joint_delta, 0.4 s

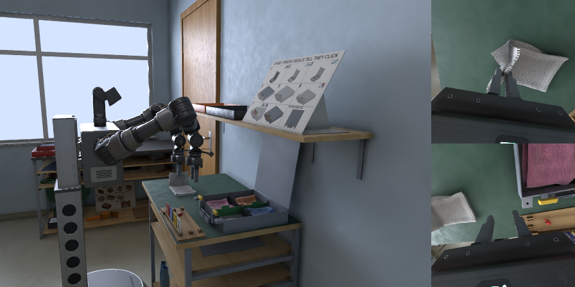R joints 126 31 -125 116 -59 22 -7, 481 -223 922, 0 7 -100, -2 -100 -7, 40. L joints 111 9 -111 103 -70 17 3, 490 81 871, -1 4 -100, 0 -100 -4, 10. Torso joints 616. Base. Camera -53 -1699 1381, 40 90 -17, 91 -40 1

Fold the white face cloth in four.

R499500500499500499500500 L526406471434500552515499
